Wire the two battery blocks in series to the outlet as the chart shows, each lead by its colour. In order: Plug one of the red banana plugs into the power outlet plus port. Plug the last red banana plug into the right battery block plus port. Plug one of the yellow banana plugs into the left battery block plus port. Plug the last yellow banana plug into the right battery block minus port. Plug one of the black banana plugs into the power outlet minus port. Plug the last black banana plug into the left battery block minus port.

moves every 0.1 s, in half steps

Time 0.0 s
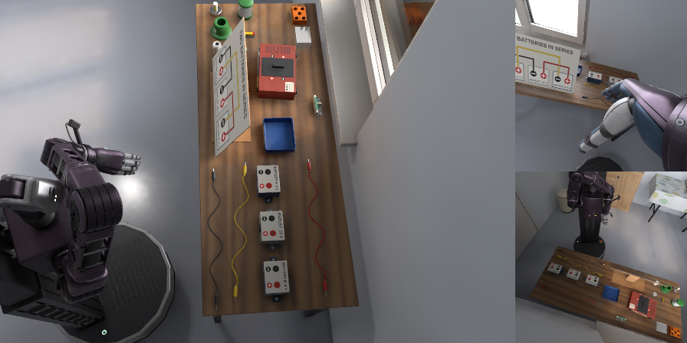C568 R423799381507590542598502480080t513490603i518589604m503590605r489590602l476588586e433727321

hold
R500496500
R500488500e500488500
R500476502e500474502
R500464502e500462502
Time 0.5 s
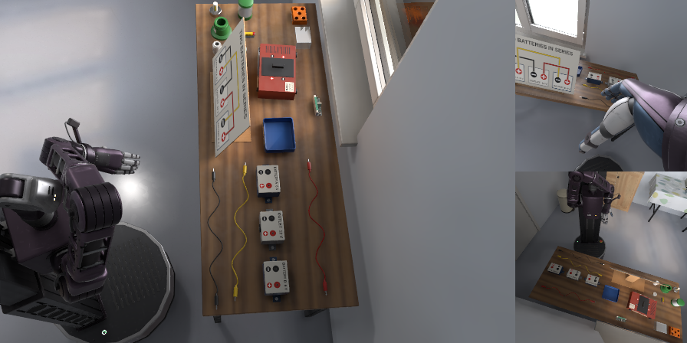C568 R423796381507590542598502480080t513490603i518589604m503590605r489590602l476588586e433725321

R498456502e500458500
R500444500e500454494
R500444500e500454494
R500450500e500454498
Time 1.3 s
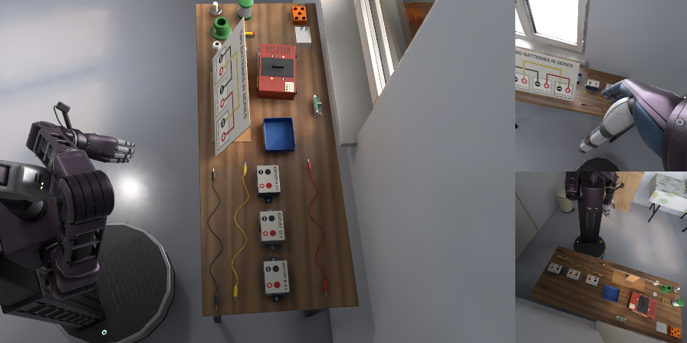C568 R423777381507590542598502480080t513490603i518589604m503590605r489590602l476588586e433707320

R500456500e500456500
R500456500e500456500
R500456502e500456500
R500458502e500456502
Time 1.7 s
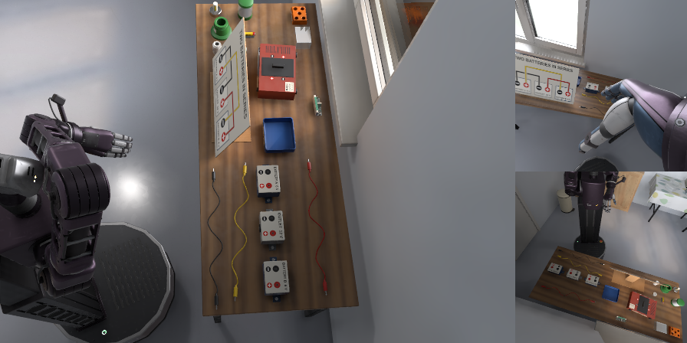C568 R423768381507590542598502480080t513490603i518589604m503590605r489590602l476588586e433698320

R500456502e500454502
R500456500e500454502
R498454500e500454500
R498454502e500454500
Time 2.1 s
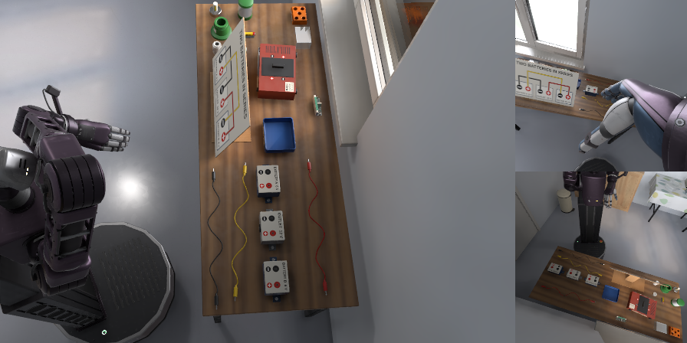C568 R423760381507590542598502480080t513490603i518589604m503590605r489590602l476588586e433689320

R500460502e498456504
R500472502e498460508
R500484500e500474506
Re500490502
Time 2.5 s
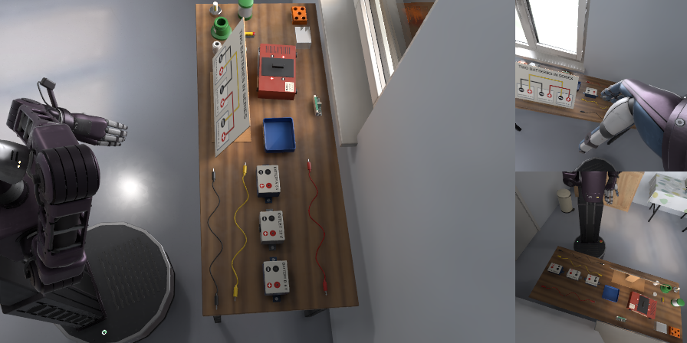C568 R423753381507590542598502480080t513490603i518589604m503590605r489590602l476588586e433681322

hold
hold
hold
hold
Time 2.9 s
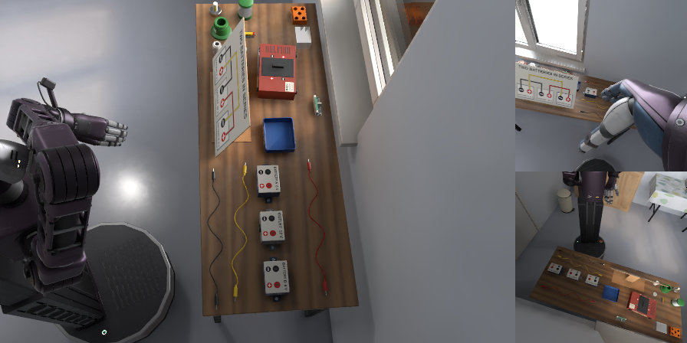C568 R423753381507590542598502480080t513490603i518589604m503590605r489590602l476588586e433681321

B505504500
B515510500
B525517500
B534523500
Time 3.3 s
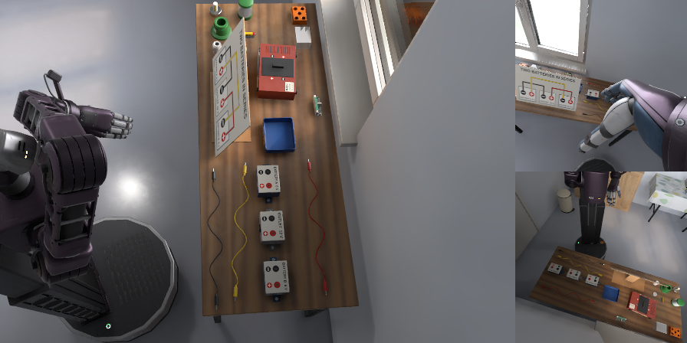C568 R427752388507590543598502480080t513490603i518589604m503590605r489590602l476588586e436681328

B542528500
B548532500
R500500502 B552535500
B553536500
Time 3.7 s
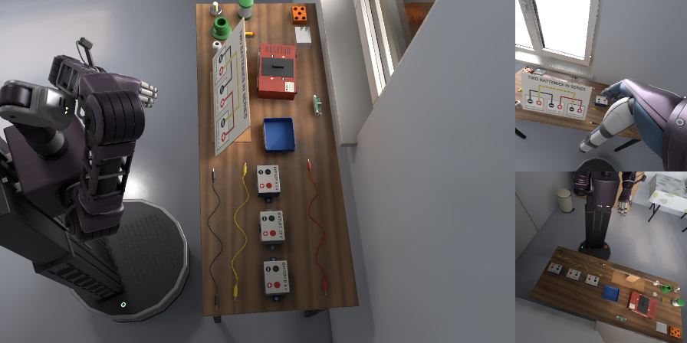C568 R439753408507590542598502480080t513490603i518589604m503590605r489590602l476588586e449681348

B552535500
B549533501
B544530501
B538526500
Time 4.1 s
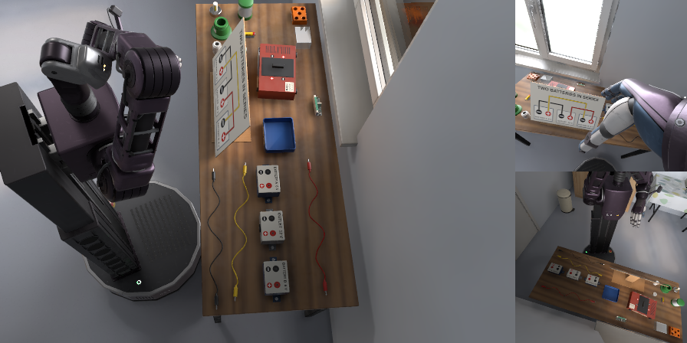C568 R454753433507590542598502480080t513490603i518589604m503590605r489590602l476588586e462681371

B529519500
B520513500
B509506500
hold
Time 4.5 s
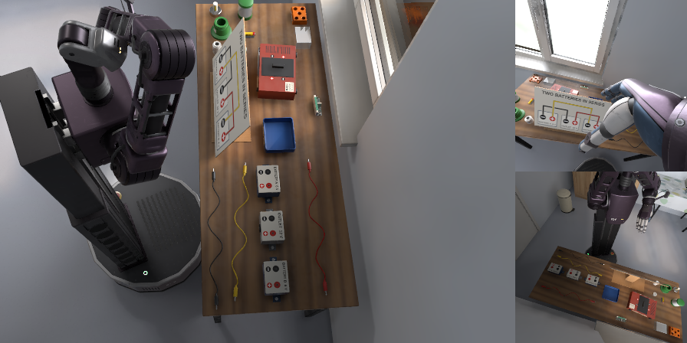C568 R459753441507590542598502480080t513490603i518589604m503590605r489590602l476588586e468681381

hold
hold
hold
hold
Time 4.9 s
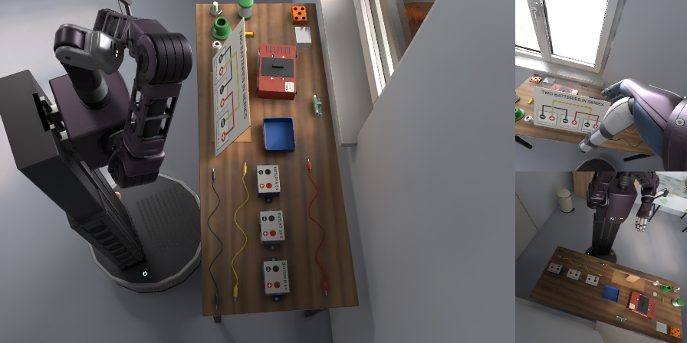C568 R458752439507590542598502480080t513490603i518589604m503590605r489590602l476588586e468681380

hold
hold
hold
hold
Ri499500500m500492500r500497501
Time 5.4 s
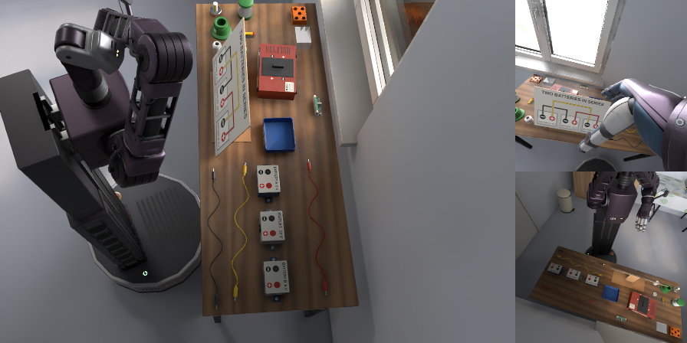C568 R458752440507590542598502480080t513490603i518589604m503590605r489590602l476588586e468681380

Ri497500500m500471494r500480500l501490505
Ri496500500m501454476r501451484l504464503
Ri496500500m502460464r502450462l506447484
Rm502479469r502470459l504459462
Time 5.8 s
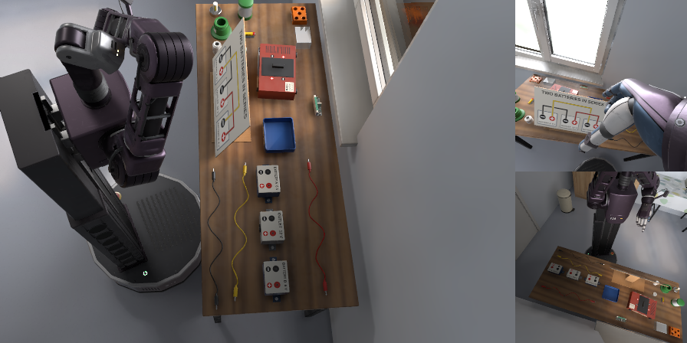C568 R458753440507590542598502480064t513490603i514589604m504543582r490541585l480549588e468681380

Rr501492474l502483464
Rm500498494l500500480
Rm500499495l501501496
Rr500501496l500501498
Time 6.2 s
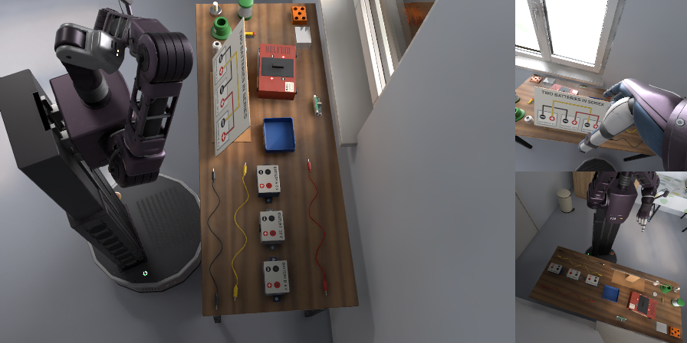C568 R458753440507590542598502480060t513489603i513589604m505536565r491533559l482533552e468681380

R496502502502500504500r500500498
R490508501503502516500r500500498
R482514501506506530500r500500498
R472518502508510544500
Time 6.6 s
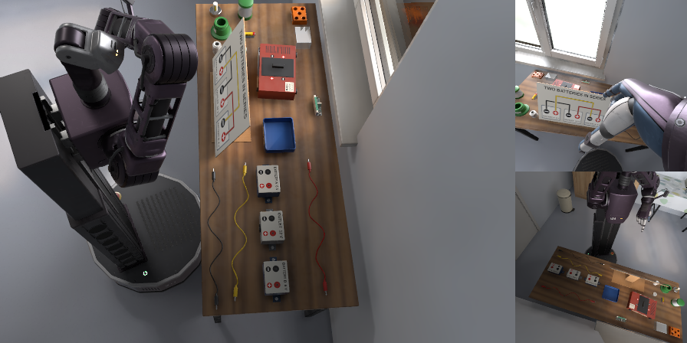C568 R457753440501590544597509479060t513489603i513589604m505536562r491533557l482533551e471682380

R460518502511514559500
R450514503512520573500e567530488
R440504503513526587500
R436490505511534599500
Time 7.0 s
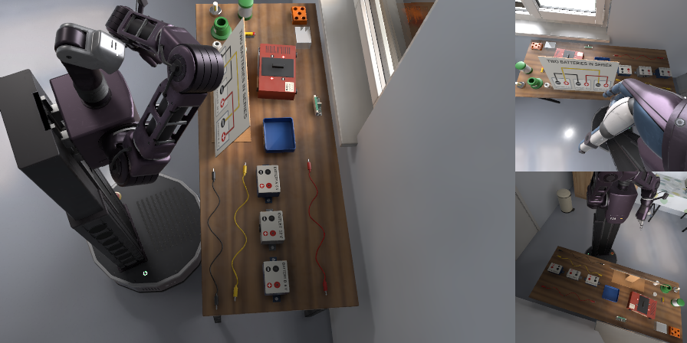C568 R447756441470580552582550471060t513489603i513589604m505536562r491534555l482533551e484688378

R437472509508542613500
R445450513505550624500
R465430518499556632500
R491410522490562642500
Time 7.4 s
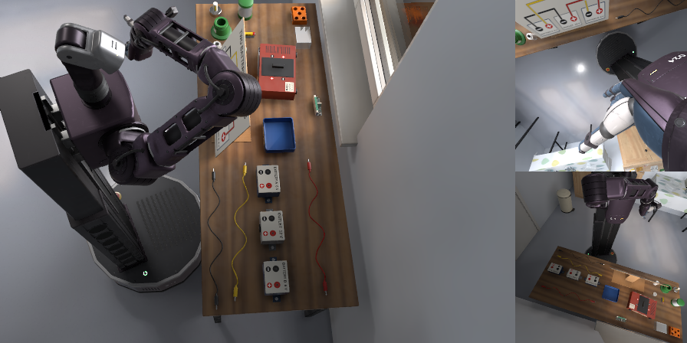C568 R434746444441532574499591459060t513489603i513589604m505536562r491534555l482533551e503703373

R527398527484566649500
R570400532478568653500
R614412534471568659500
R656436533467568662500
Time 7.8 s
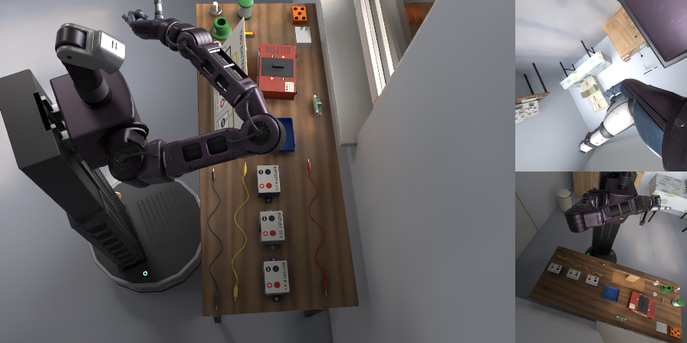C568 R447725450470494595409532474060t513489603i513589604m505536562r491534555l482533551e518728361

R693472525465568664500
R716516512463566662500
R725564492465566658500e493634411
R722610472468566654500e477622409
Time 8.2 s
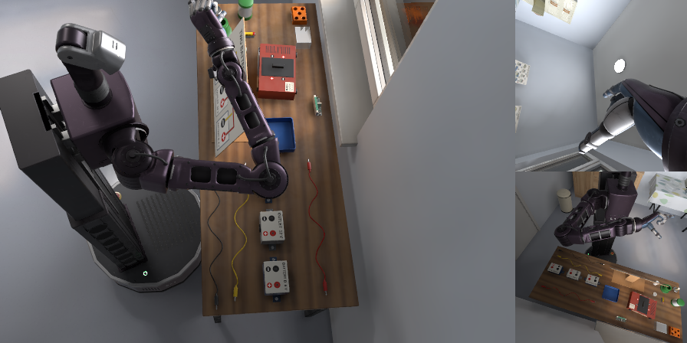C568 R489727452516513598432430521060t513489603i513589604m505536562r491534555l482533551e521755345

R705646449470568649500e465604408
R680674428472570639500e457586410
R643690410473568625500e453566413
R608694394474568613500e448556419
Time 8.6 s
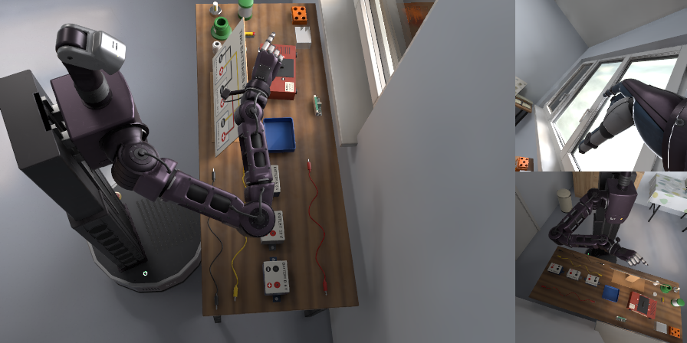C568 R526761438525554581530417546060t513489603i513589604m505536562r491534555l482533551e513773327

R578690384474566603500e448540425
R549676380473564589500e452528431
R524654383474558575500
R506628392477550561500
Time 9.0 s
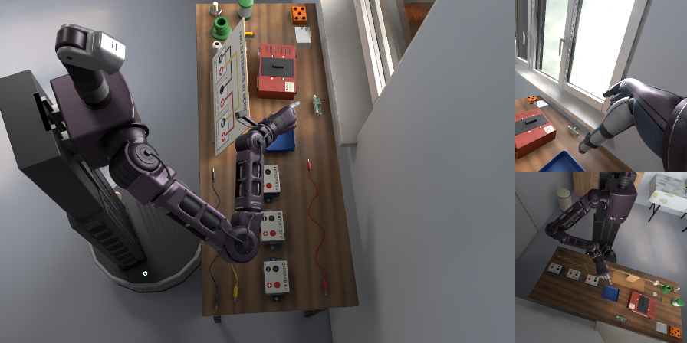C568 R538797414513578561588463530060t513489603i513589604m505536562r491534555l482533551e504779314

R495604406479544549500
R490580423482536537500
R489556443485526527500
R492534466491514516500e487504487
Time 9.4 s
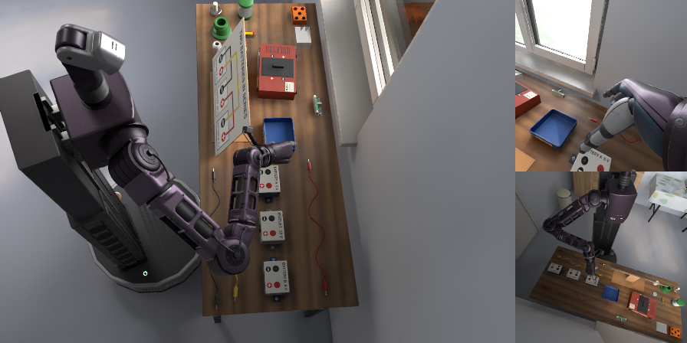C568 R537813399504586550599489510060t513489603i513589604m505536562r491534555l482533551e499779307

R495514486496506508500
R498504498498502502500
hold
R498500502
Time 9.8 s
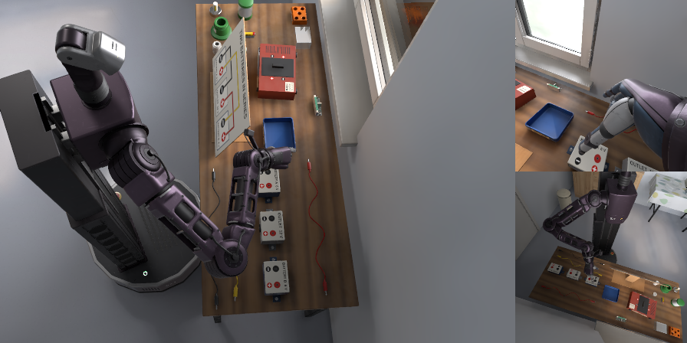C568 R536816395502588547600495505060t513489603i513589604m505536562r491534555l482533551e498780307

hold
R500502502t500507501i500492500
R506510502t500511498i500484492
R516524503t500512494i500485488
R530542504t500512488i501489488
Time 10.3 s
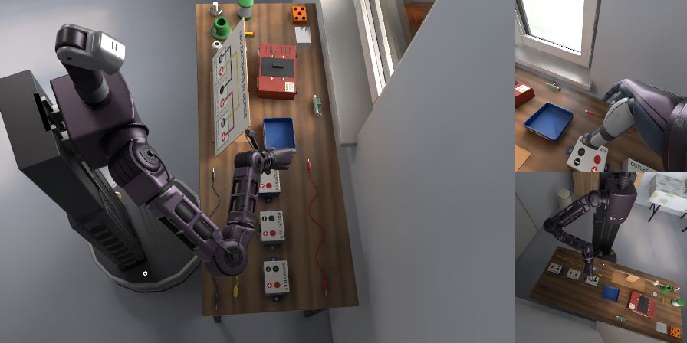C568 R537818396502588547600495506041t513501602i513572597m505536562r491534555l482533551e498781307

R542558506t500511489i501490495
R552572507t501511492i501490498
R558580507t501510497i500495500
R560584507i501495500
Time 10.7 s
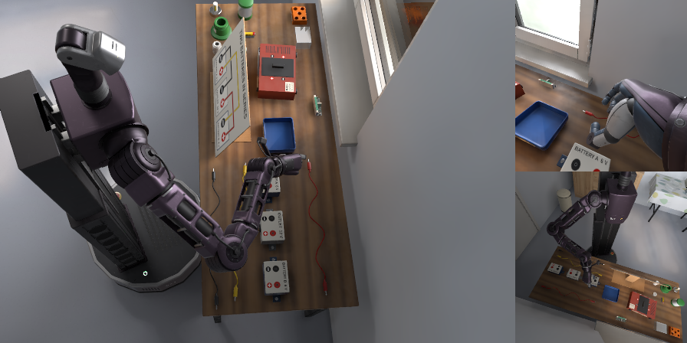C568 R547832396501588547600495506021t514515591i514561592m505536562r491534555l482533551e498787312

R560582507t500503500
R560584507e511528547
R560582507t500501500
R560584507498500498500t500503500
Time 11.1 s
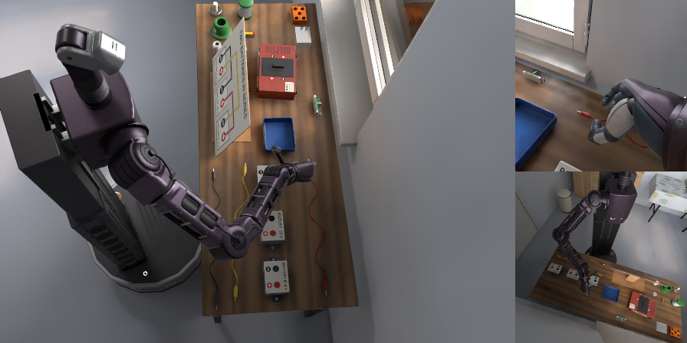C568 R558847398501588547600495506017t514518591i515558592m505536562r491534555l482533551e500793321

R558580507t500504499i500494498m500500499l501500499
R552570507t500501500i499499500m500501500
R542558504t500501500
R530542504500500500500m500500501
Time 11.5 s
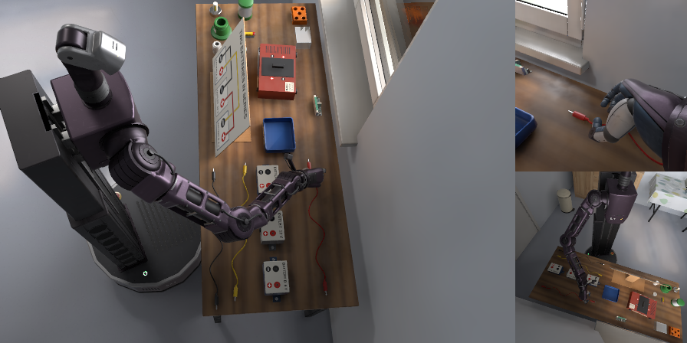C568 R569862399501588547600495506013t514521590i514556591m505537562r491534555l482533550e503797334

R518522503i500501500
R508508502500500498500
hold
hold
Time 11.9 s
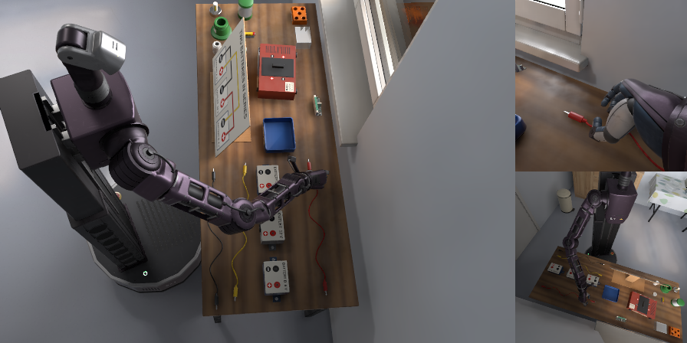C568 R573867399502588547600495507013t514522591i514557592m505536563r492534555l482533550e504797338

hold
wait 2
R496498502
R496496502
hold
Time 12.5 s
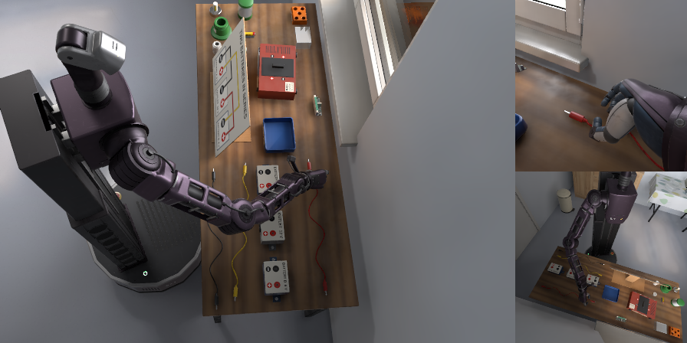C568 R572867399502588547600494507013t514522591i514558592m505536563r492534555l482533550e504798338

hold
hold
R498506508
R497514516
R496526528
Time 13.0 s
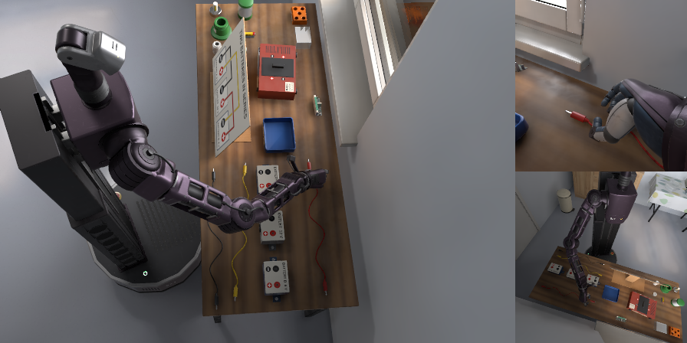C568 R572868400502588547600494507013t514522591i514558592m505536563r492534555l482533550e503798340

R496536536
R496538532
R497532522500500500500
R497522512
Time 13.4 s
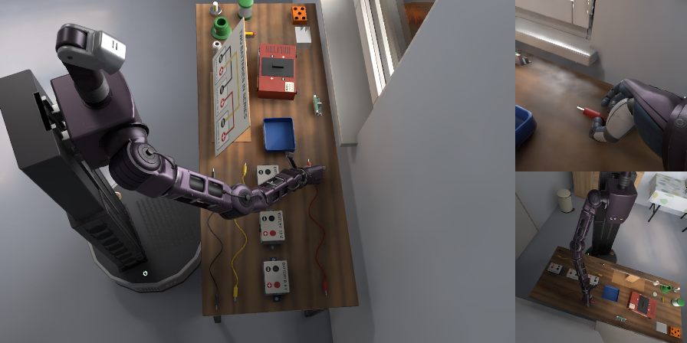C568 R572875406502588547600495507013t514522591i514558592m505536563r492534555l482533550e503801351

R498512506
hold
hold
Rt500499501
hold
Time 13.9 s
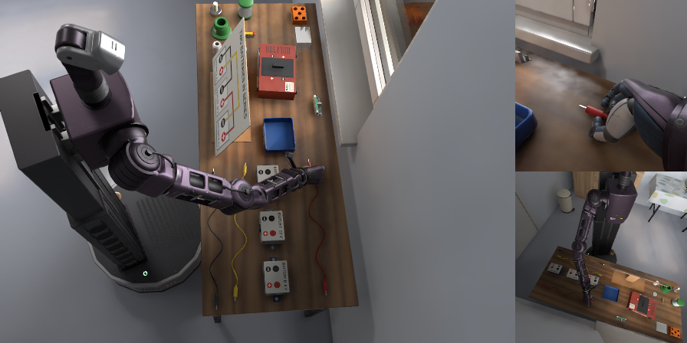C568 R572876407502588547600495507012t514522590i514558592m505536563r492534555l482533550e503801353

Rt500498501
Rt500504501i500495500
hold
R496504504498498500500i501495500
Ri501495500
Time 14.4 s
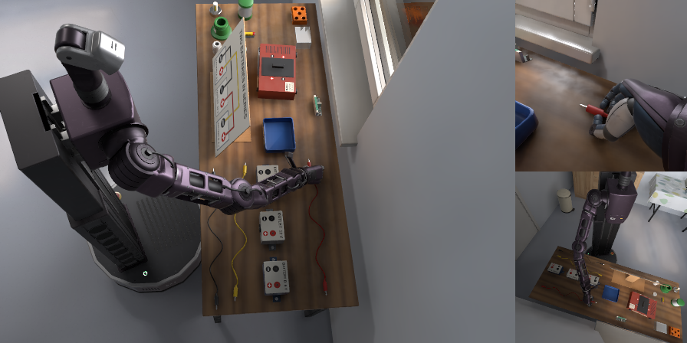C568 R572876407501588547600495507006t515525590i515552592m505536563r492534555l482533550e503801354

Rt500502500i501495500
Rt499497501i500495500
Ri500495500
Rt499499500i500499499
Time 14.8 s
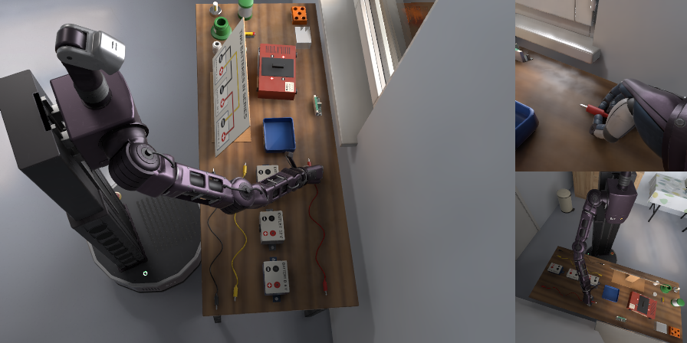C568 R572877407501588547600495508004t515525590i515548592m505536563r492534555l482533550e503800354

Rt501511496i502490493m500500498r500500499l500500499
Rt502521489i504482485m500500497r500500498l500500498
R498500500500500500500t504527483i506478480r500500497
Rm500500497l501500498
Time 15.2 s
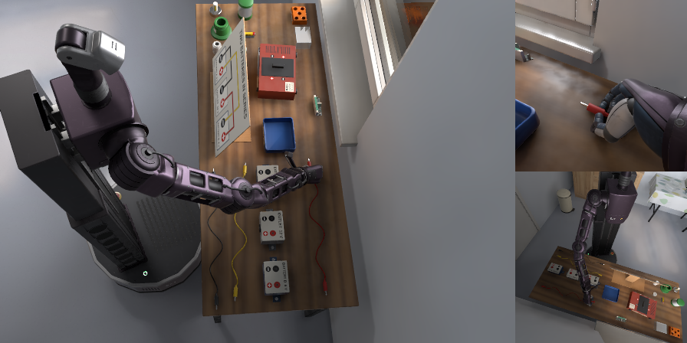C568 R571877407501588547600495508001t515528589i516546591m505536560r492534553l482533548e503801354

Rt504526482i506476480r500500498l501500498
Rt503522485i505479484m500500497r500500498
R496498500t503521486i505480485r500500498l500500498
R496490500t502517490i504483489m500500497r500500498l500500498
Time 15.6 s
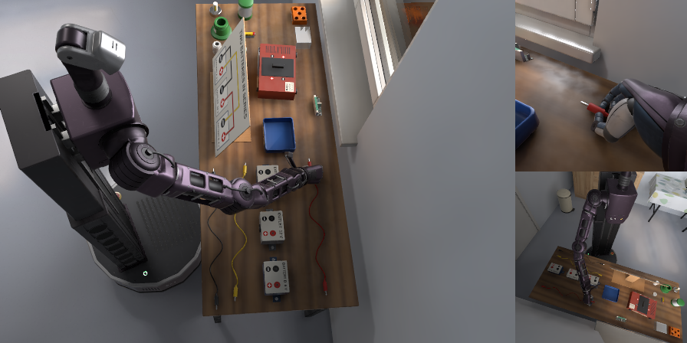C568 R571877407501588547600495508000t515529590i516546591m505536557r492533551l482533546e503801354

R498476502t502513493i503486492r500500498
R500460502t502512493i503487493m500500498r500501498l500500498
R498458502m500500498
R498466500
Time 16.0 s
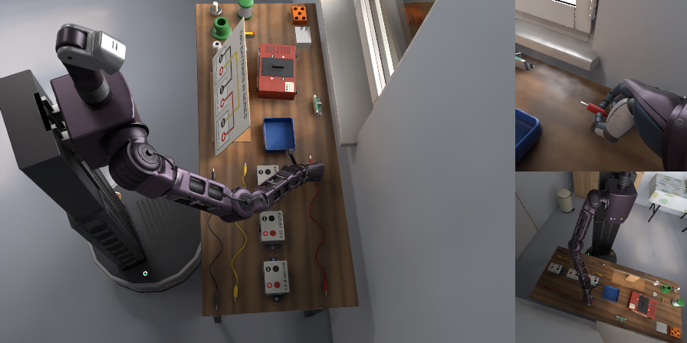C568 R571870407501588547600495508000t515528590i515546592m505536554r492534548l482533544e503800347

R498478500
Rt501513493i503487492m500501499r500501499l500501499
hold
hold
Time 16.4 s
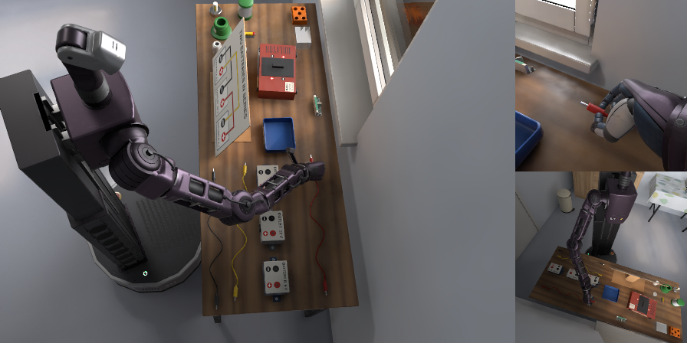C568 R572868407501588547600495508001t515528590i515546592m505537553r492535547l482534543e504799345

hold
Rr499501499l500501500
R494496498498498498500
R490494491492496496500
R483488477484492493500
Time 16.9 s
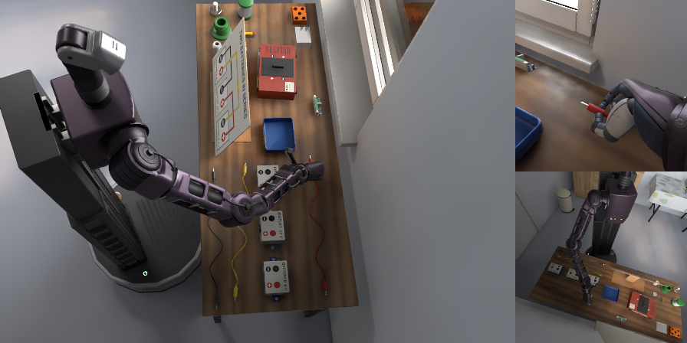C568 R571868406502590544599494510001t515528590i515546592m505537552r491536547l481535543e503799344

R476478461475488487500e497486444
R467470446465484482500t501514492i503486491e494480428
R459466438457480478500
R458464432451478477500t502517490i504484488
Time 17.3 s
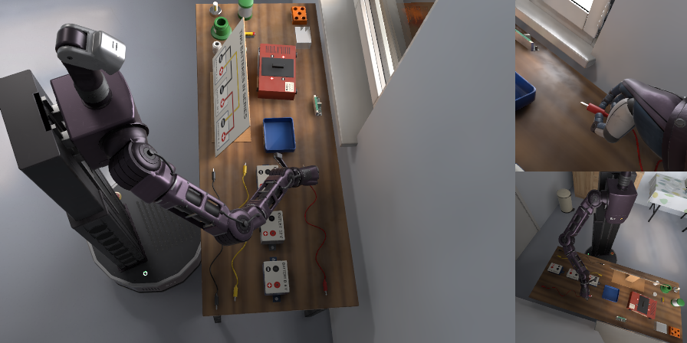C568 R564862394510597521596485524001t515528590i516546592m505537552r491536547l481535543e502796331

R456464429451478477500t502519488i504481486
R456466429451476477500t503522485i505479483
R456466429451476475500t504524483i506478481
R454466429451476475500t504526480i506476479
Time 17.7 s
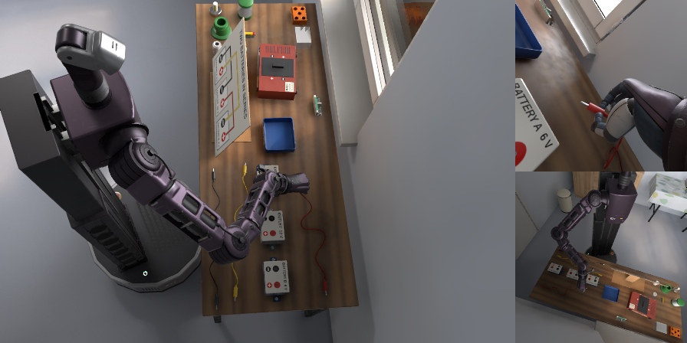C568 R556855379526596490588481544000t515529589i516546591m505537552r491536547l481535543e499790317

R454466427449478475500
R454468427449478477500e487462451
R456470427451478477500t504525481
R458470430451478477500
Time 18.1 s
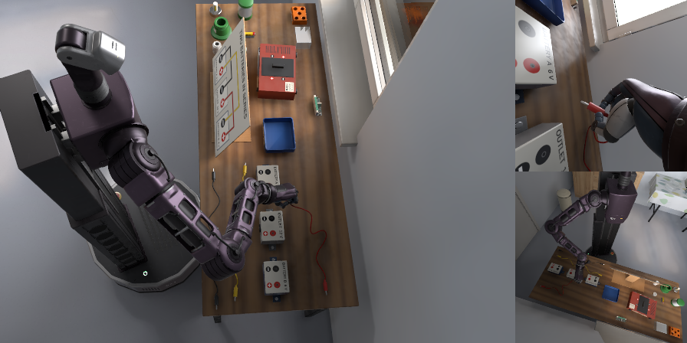C568 R548848363544582465576486563000t515529590i516546591m505537552r491536547l481535543e496783307

R456470427451478475500
R456474429451478475500
R460478434451478475500
R465492444457480480500
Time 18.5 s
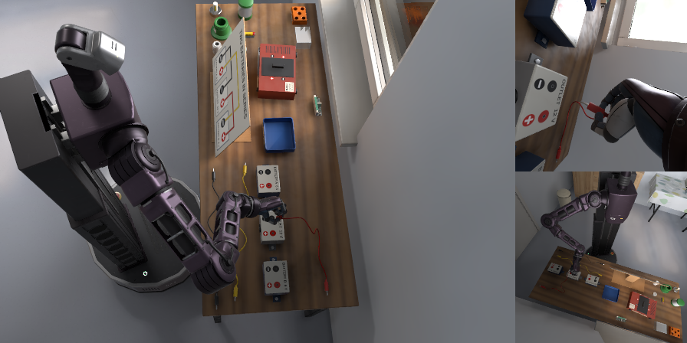C568 R541843350561562451565496576000t515529590i516546591m505537552r491536547l481535543e491778299

R474512457467484484500t503524482i506477480
R484532471477490489500t503521485i505479483
R491544487484494493500t502518488i504482487m500501499r500501499l500500499
R496544498490498495500t501513492i503486491
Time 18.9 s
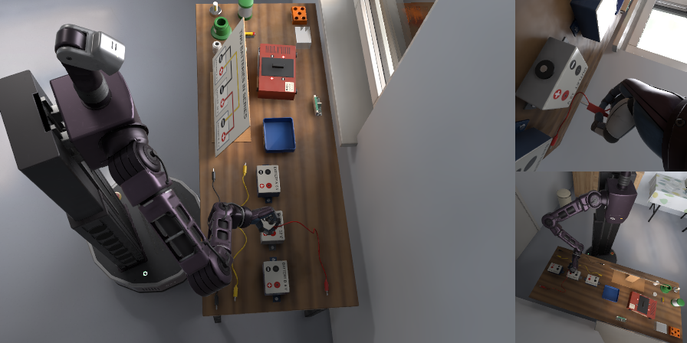C568 R538849343571546446558505581001t515529590i516546592m505538552r491536546l481535542e488779298

R498534502494498498500t501512493i502488492
R498520502l501500500
hold
hold
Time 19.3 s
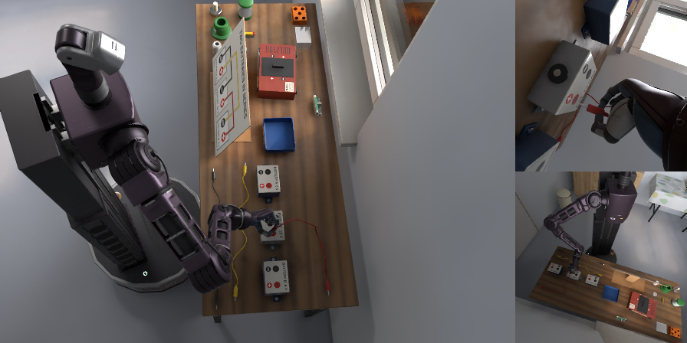C568 R538852343571544446558506581001t514528589i517546591m505538552r491537546l482535542e488783300

hold
hold
hold
R502500502
Rt503513493i501488493m500500501r500500501l500500501
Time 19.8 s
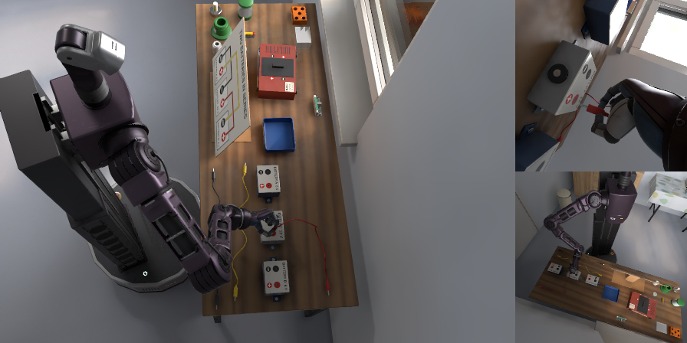C568 R538852343571545446558506581001t514528589i517546591m505538552r491537546l482535542e488783300

hold
hold
hold
hold
